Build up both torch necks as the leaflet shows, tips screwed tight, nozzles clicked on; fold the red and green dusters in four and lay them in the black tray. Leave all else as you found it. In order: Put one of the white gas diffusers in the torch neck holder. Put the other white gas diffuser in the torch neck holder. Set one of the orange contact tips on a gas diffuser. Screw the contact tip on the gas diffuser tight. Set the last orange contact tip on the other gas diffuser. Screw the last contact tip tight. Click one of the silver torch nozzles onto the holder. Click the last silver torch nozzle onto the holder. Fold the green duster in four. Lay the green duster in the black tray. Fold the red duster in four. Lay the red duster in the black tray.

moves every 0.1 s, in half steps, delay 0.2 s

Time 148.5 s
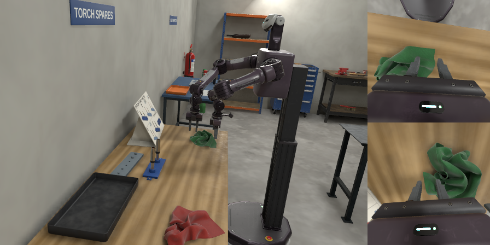C519 R531683746500600500598500482034e575574793 L567681713501600500490500401043e562586645

hold
hold
hold
L500498500
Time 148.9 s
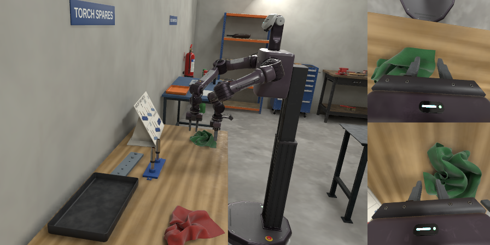C519 R531683746500600500598500482034e575574792 L567683713500600500489500401043e563587645

R504498500
L500498500
hold
hold
R498514500500496500496 L502516500500502500500
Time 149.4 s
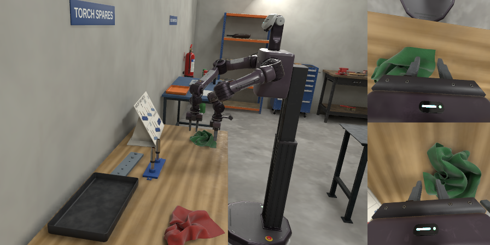C519 R531683746500600500598500482034e575574793 L566683713500600500489500401043e563587645

R494532498500494500500 L500532500
R492544496500494500500 L502542500500502500500
R492544498500494500500 L502544500500502500500
R498538498 L502538500500502500500
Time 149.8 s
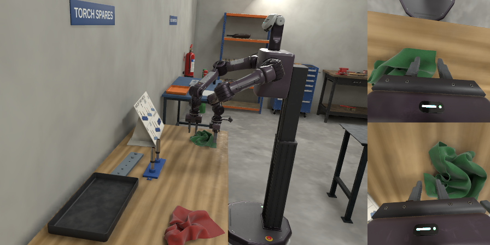C519 R530689746500600500599500486034e575578788 L566689713500600500488500401043e564589646

R502526500 L502528500
R502518500 L502520500
R502514500 L504514500
L502508500
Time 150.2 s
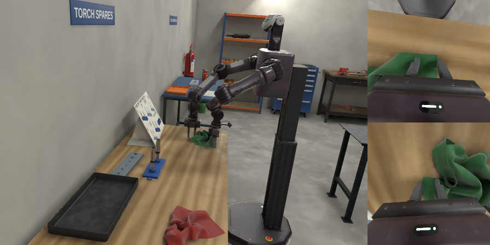C519 R529695745500600500599500487030e575582785 L566696713500600500487500401043e565592647

L502506500500500500497
R502504502500500500490 L502506500500500500490
R502504502500500500490 L502506500500500500490
R504504502500500500490 L502506498500500500490
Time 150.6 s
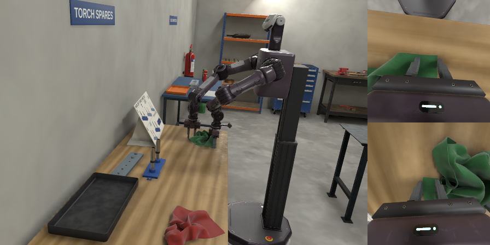C519 R529696745500600500599500488030e576583784 L566696713500600500487500401043e565593647

L502506498500500500490
R502504502500500500490 L502506498500500500490
R502504502502500500490 L502506498498500500490
R502504502502500500490 L502506498498500500490
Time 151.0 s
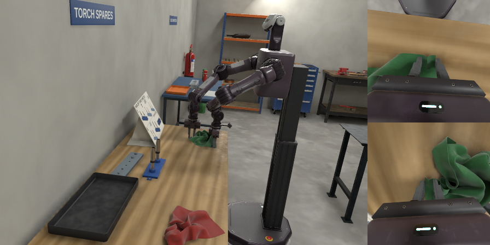C519 R529696745500600500599500488021e576583784 L566696714500600501487500401024e565593647

R502504502500500500490 L502506498500500498490
R502504502500500500491 L502506496500500498493
R504504502500500500495 L502506496500500500493
hold
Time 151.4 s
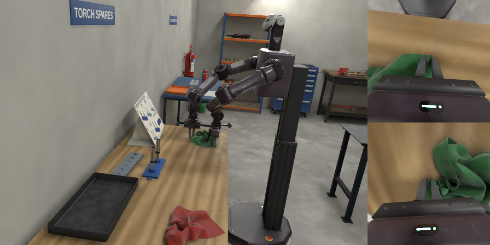C519 R529696745500600500599500488009e575583783 L566696714500600500487500401008e565593647

hold
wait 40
R504484502 L502486498e494490504
R504460504 L502462500e490478502
R508428506 L502430498500508500495
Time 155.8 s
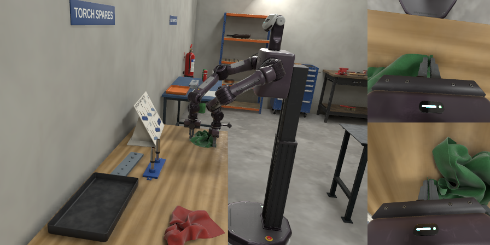C519 R529696745500600500599500488004e576583784 L566696714500600501487501401006e565593647

R516406509 L504408490498518498500
R525400515500500496500e498440546 L507400482498530496500
R531400521500500494500e502440546 L509400478500542496500e481430475
R535400521498500494500e510446548 L507400472500546496500e477404481
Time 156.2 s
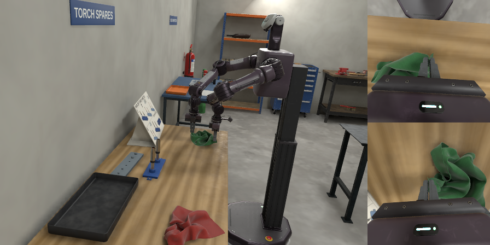C519 R530682746500600500599500488003e575574792 L566683713501600500481500402002e563586644

R539402522498502494500e514444547 L509402470500548494500e481386485
R549408520498502490500e512434537 L519408473500548490500e491390482
R563414519499500486500e515424527 L525414473503546486500e501402476
R573418515499500484500e519422525 L531418471503544484500e509416472
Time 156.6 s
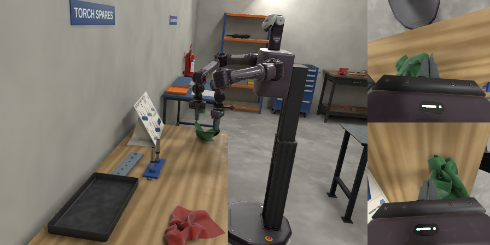C519 R537661751504600499599496487003e577561804 L567661707504600500450502414002e559566639

R580422513499500484500e523428523 L535422471503544484500e515422477
R582426513499500482500e527432521 L537424472505544482500e519436477
R584428513499502482500e529442521 L539428474505544482500e523440477
R590434508499502480500e531446519 L543436476505544482500e521444483
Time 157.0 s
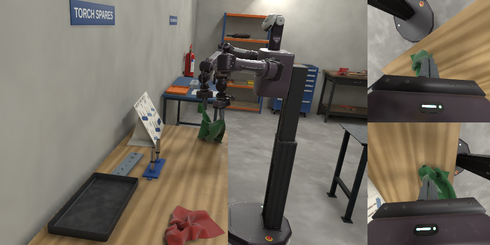C519 R552643754513599498598487488003e582544811 L573643701514599499424510435002e561547634

R598446504497500478500e529460519 L549446478507542478500e519462483
R604458498497500476500e525480523 L551458484509538476500
R608468495497500476500e523480517 L553468486511536476500
R610474491497500476500e519484515 L555472486513534475500
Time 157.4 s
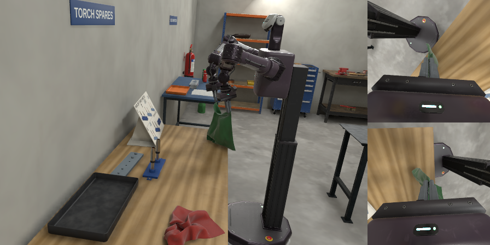C519 R571629756527596496595473487003e589533817 L583629696527596497410525464002e566536628

R612474491497502474500e517498517 L557474486513534475500
R610474491497502474500e515508521 L559476486511534474500
R602476492497500476500e513512519 L555476488511532476500
R580482495497500482500 L542480492509524482500
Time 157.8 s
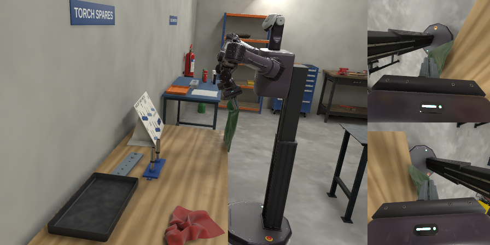C519 R595622754543590494589457487003e595530822 L594623693544590496410543491002e568535625

R554488496499500488500 L528488493504516488500
R528494495 L514494497502508494500
hold
R502498498500500498500
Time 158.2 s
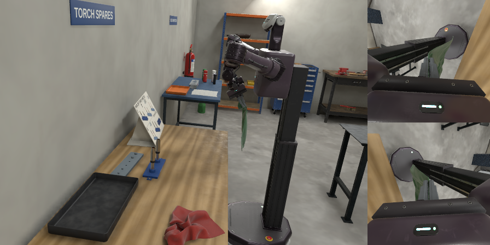C519 R612618753554584493583446488003e598532825 L603618691555583492417555511002e568535624

L502500498
hold
hold
hold
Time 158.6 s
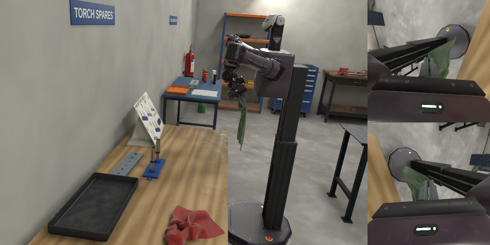C519 R613618753555583493582444488003e598533825 L603618690555583492418556512002e568535624

R502500500
L504500500
hold
hold
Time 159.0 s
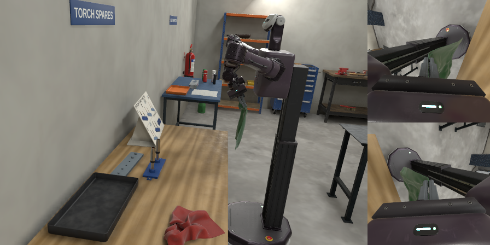C519 R613618753555583493582444488003e597533825 L604618690555583492418556512002e568535624

L502500500
hold
hold
hold
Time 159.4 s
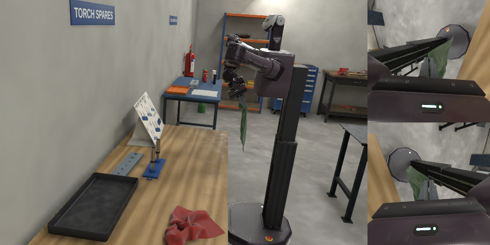C519 R613618753555583493582444488003e597533825 L604619690555583492418556512002e568535624

hold
hold
hold
hold
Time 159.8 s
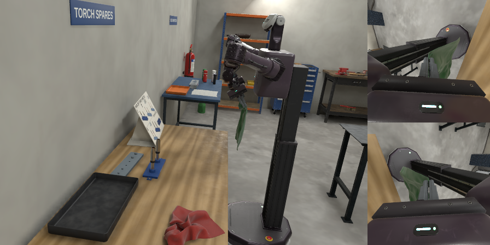C519 R613618753555583493582444488003e597533825 L604619690555583492418556512002e568535624

hold
hold
hold
hold
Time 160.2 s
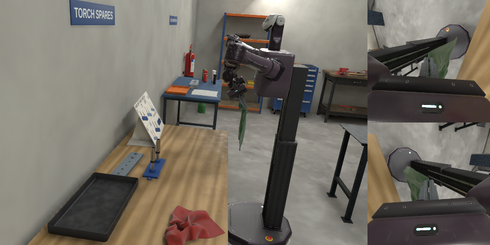C519 R613618753555583493582444488003e597533825 L604619690555583492418556512002e568535624

hold
hold
hold
R502502500 L502502500
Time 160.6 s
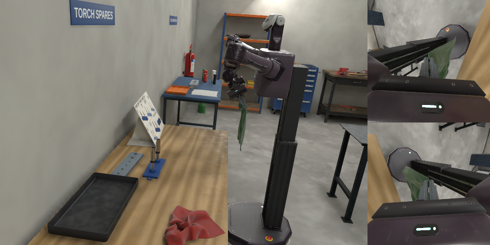C519 R613618753555583493582444488003e597533825 L604619690555583492418556512002e568535624

R502518500 L502518498
R502538500500500502500 L504538498500500502500
R502568500500500504500 L502568498502500504500
R502592502500500506500e469542485 L500592496502500506500e479540521
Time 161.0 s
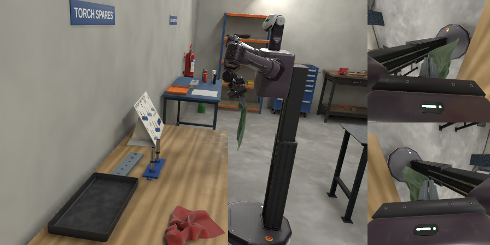C519 R613620753555583493582444488003e597534825 L604620690555583492418556512002e568536625

R502604502500500508500e467548481 L500604494502500508500e479546523
R500606504502500508500e469552481 L500606494502500508500e479552525
R494606504502500508500e469554479 L494606496502500508500
R480600505502500510500e475554481 L482600499502500510500
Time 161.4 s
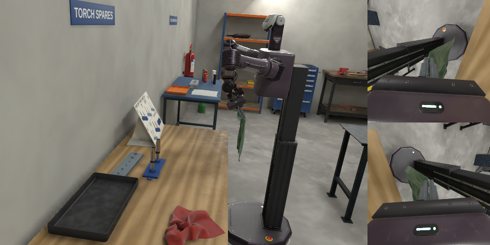C519 R613639753552585493584447488003e590542822 L603639690552585493416553512002e563545629

R452586510501500518500e490554492 L452586504503500518500
R423570513503500526500e496542498 L424568509503500526500
R405552514503502530500 L405550512503500530500
R397536514503502530500 L397536514505500530500
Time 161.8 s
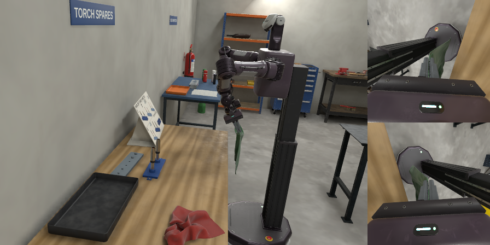C519 R605663755543590494589457488003e585557818 L595663690543590494411543513002e559556635

R395526514505500528500e489492486 L395526516505500528500e493496516
R395520512505500526500e485492481 L395520516503500526500
R397514512503500524495 L397514514503500524500
R401510514503500524500e498512496 L401510514505500524500e500522500
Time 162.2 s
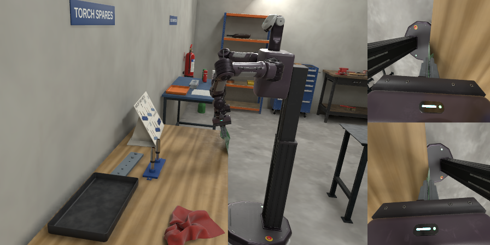C519 R585670758525597496596474486003e584557816 L576670693526597496404526514002e559557637

R401506516503500524500e498516496 L401506514505500524500e502532492
R403504514503500522500e493506488 L401506512503500522500e500522504
R401504512503500522500 L401504514503500522500
R399504512503500522500 L401504514503500524500
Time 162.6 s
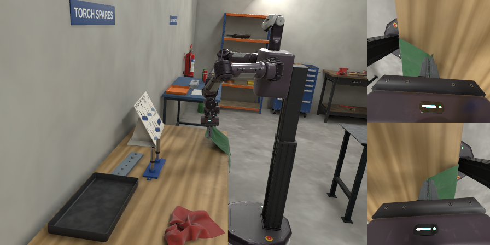C519 R562673761508600499599492486002e583559815 L553673696508600499401508514002e558560638

R401506514503500522500e495522488 L401506514503500524500
R407504512503500522500e495526488 L409504514503500520500
R431504511501500518500e493518486 L432502509501500516500
R456500506501500512500 L456500506501500512500
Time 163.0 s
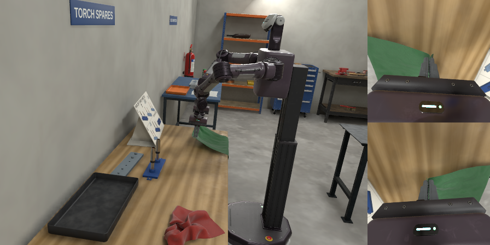C519 R539674764492600501599508486002e581561812 L530675699492600501401492514002e557561642

R480498503 L480498503
L498498500
R504498498500500502500
L502498498500500502500
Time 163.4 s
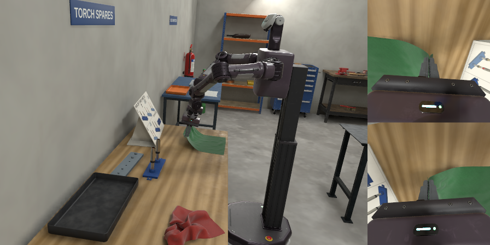C519 R528675766483599503598517486002e580562810 L519675701483599502402483514002e557562645

hold
hold
R502498500 L502498500
hold
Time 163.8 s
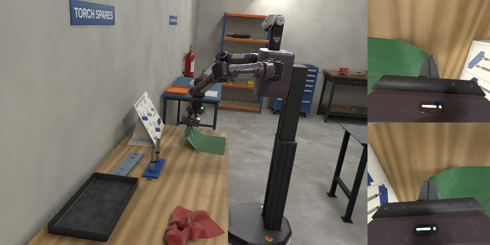C519 R528675766483598502598517486002e580562810 L519675701483598502403483514002e557562645

R512498499500500502500 L510498498
R528498495500502504500 L524498493500500504500
R552498492500502508500 L549498486502500508500
R579498489501502512500 L573498479501502512500e512498458
R597500484501502514500e517502527 L589500476501504514500e518506453
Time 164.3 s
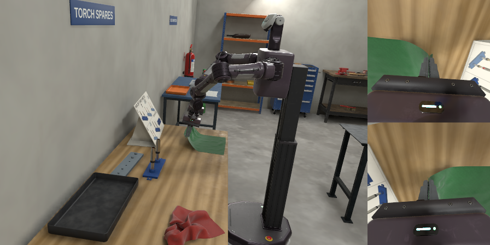C519 R532675765481598502597519486002e582562813 L522675700481598502403481514002e558562641

R603502482501504514500e515506519 L595504476501504514500e520522449
R601508484501504514500e513520517 L595510476501502514500e524530457
R601518484501502514500e521544519 L595516478501500514500e526542459
R599524484501500512500e519554513 L597522482501500514500e525548465
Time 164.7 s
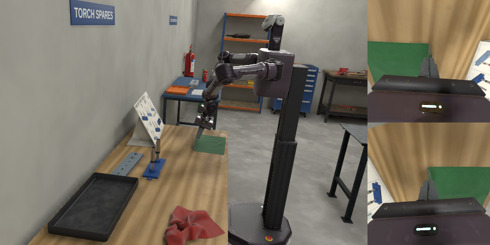C519 R553675762471596504594530484002e586564819 L542676695471596504406471516002e562565630

R599526484501500512500e522560507 L597526484501500514500e531554467
R593530486501500512500e522560503 L591532484501500512500e531554471
R581538487502500510500 L581538487502500510500e529548479
R561542489502500506500 L562542491e520538491
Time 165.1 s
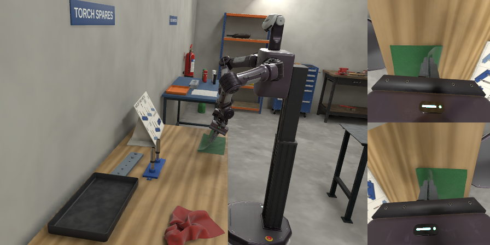C519 R571680759463593505591537484002e590574821 L560680691463593505409462516002e567573624

R542544492 L542544492e510528502
R526540497 L526538495e504522506
R516528499 L516526497e504516506
R510514498 L512514499e502508504
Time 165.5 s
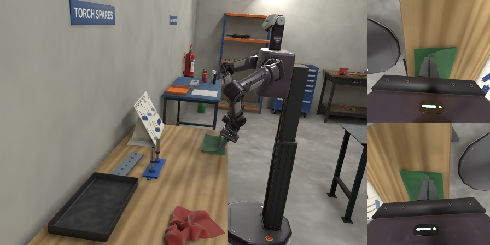C519 R585689756458591507589542484002e590582817 L574690688459591506410458515002e572583621

L506506500e500504502
R504500500 Le500502500
R502500500500500502500 L502498500500500502500
L500498500
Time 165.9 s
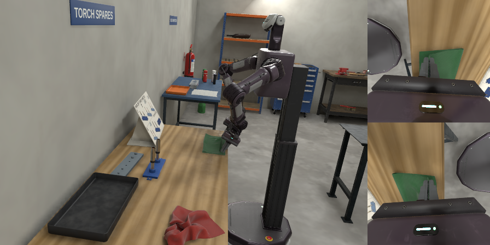C519 R588693756459591506589542484002e589584814 L576694688459591506410458516002e572585622

hold
hold
hold
R502498500500500500523 L502498500500500500523
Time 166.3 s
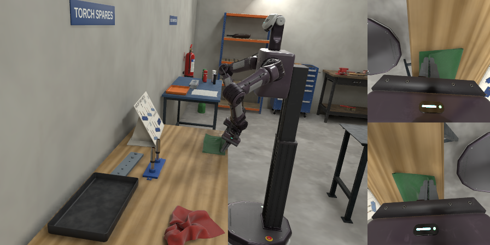C519 R588693756458591506589542484002e588584814 L576694688458591506411458516002e572585623

hold
hold
hold
hold
hold
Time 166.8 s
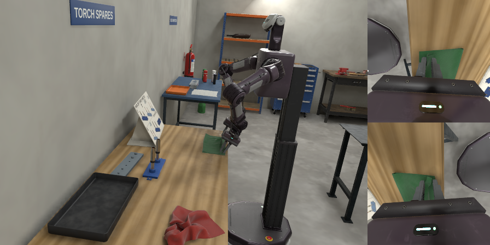C519 R588693756458591506589542484025e588584814 L576693688458591506411458516025e572585622

R502498500 L504498500
R508492498 L510492498e508502490
R516482499 L518480497500500498500e517500479
R526468497498500496500 L526462497500500494500
R526458495498500492500 L528452501499500488500
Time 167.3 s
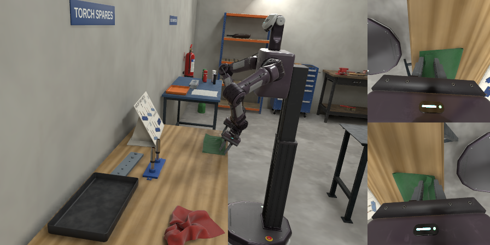C519 R589692756458591506589542484025e589584815 L577692688458591506411458516025e573585620

R514458497499500486500 L514456503499500484500
R502462502497500482500 L502464500497500480500
R498464504497500480500 L496466502497500478500
R498464504497500478500 L496464502495500478500
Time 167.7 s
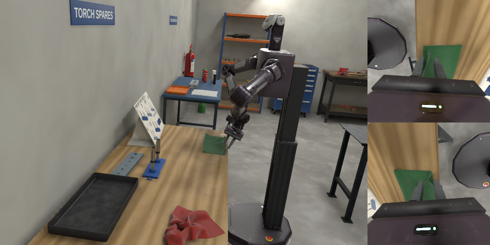C519 R593684755464593505592536484025e596586822 L581684688466594506407466516025e581586613

R496460506499502478500 L496464504495504478512e469490527
R489440518495504476500 L493470516493516478500e454482536
R481422531491508476500 L491476530493530480530e448478550
R470420547491512484500 L488486540495546488500e446470554
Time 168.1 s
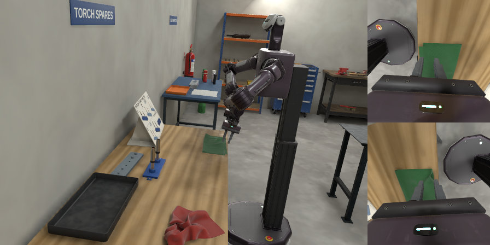C519 R591675756482598502597518482025e599580827 L580675689484599503403484520025e577587616

R464426557490516494500 L488498542494556494533e452474550
R459430562490516498500 L486506543496558498500
R459430562490516498500 L486508545498558498521
R459432560490516498500 L486512545498558498500
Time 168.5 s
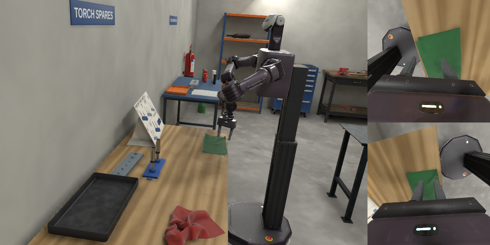C519 R584658767492600496596507472025e611567839 L576674697494600502416494553074e568582628

R459432560490516500500 L484514545498558498500
R467432563488518500500 L484514545498558498500
R477430567488518499516 L484512547498558500500
R491432568480522509500 L484512547498558500500
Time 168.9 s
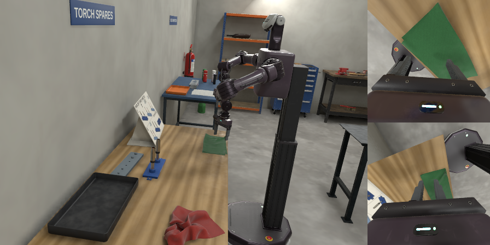C519 R576644779492599490592503461025e623561844 L573676706496600502442496582090e564583636

R501434566471526519521 L484512545498558498500e483492561
R515438567467528523500 L486512545498556498500e483486561
R523444561467528525500 L488510542498554500500e490492558
R522456547473522519500e617506471 L489508530498542500500
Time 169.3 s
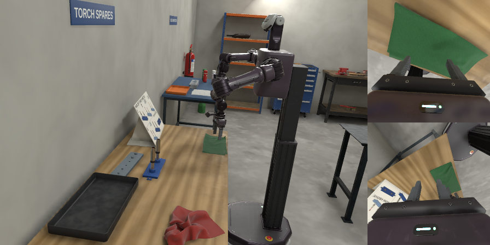C519 R573630795483596476584501446045e648557848 L569679717499600501484498599090e560582648

R515470529482514511500e569510477 L491506518500526498500
R504486510492508506500e528506489 L494504508500512498500
L498500500500504500500
hold
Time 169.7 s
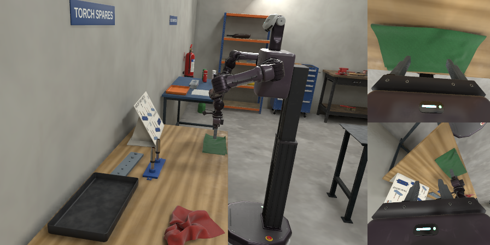C519 R577620806464585461573500432046e676558841 L567682725500600500516500599090e559581658

R506500500500500500500
R506498500
hold
hold
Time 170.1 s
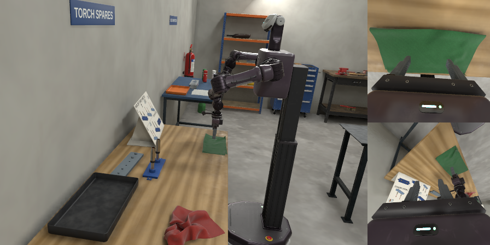C519 R577620806464585461573500432046e677558841 L567682725500600500517500599090e559581658

R500500496 L498500496
R500500494
L500498496
hold
